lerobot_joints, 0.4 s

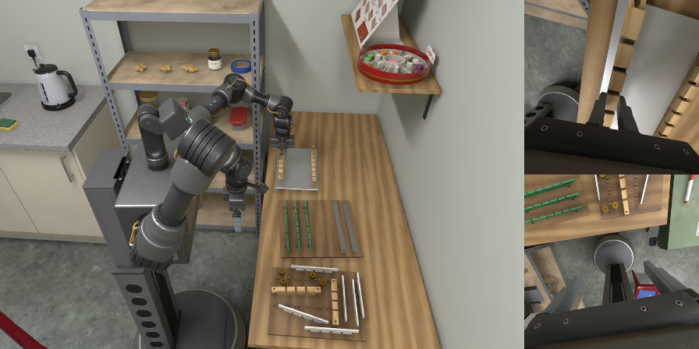R joints 154 2 -115 134 -29 32 -134, 289 -40 331, 0 0 -100, 0 -100 0, 110. L joints 102 67 -123 84 -68 7 13, 464 580 79, 0 0 -100, 100 -8 0, 20. Torso joints 742. Base. Camera 370 -910 1268, 0 75 -66, 100 0 -1
{"right_j1.pos": 154.0, "right_j2.pos": 1.7, "right_j3.pos": -115.3, "right_j4.pos": 134.5, "right_j5.pos": -28.6, "right_j6.pos": 31.8, "right_j7.pos": -134.0, "right_grip.pos": 100, "left_j1.pos": 101.8, "left_j2.pos": 66.7, "left_j3.pos": -123.2, "left_j4.pos": 84.4, "left_j5.pos": -68.3, "left_j6.pos": 6.8, "left_j7.pos": 12.9, "left_grip.pos": 18, "t1.pos": 742.4, "forward.pos": 0.0, "left.pos": 0.0, "turn_left.pos": 0.0}

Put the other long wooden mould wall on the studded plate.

{"right_j1.pos": 154.0, "right_j2.pos": 1.7, "right_j3.pos": -115.3, "right_j4.pos": 134.5, "right_j5.pos": -28.6, "right_j6.pos": 31.8, "right_j7.pos": -134.0, "right_grip.pos": 100, "left_j1.pos": 100.3, "left_j2.pos": 66.5, "left_j3.pos": -123.1, "left_j4.pos": 84.0, "left_j5.pos": -66.9, "left_j6.pos": 6.4, "left_j7.pos": 12.9, "left_grip.pos": 0, "t1.pos": 742.4, "forward.pos": 0.0, "left.pos": 0.0, "turn_left.pos": 0.0}
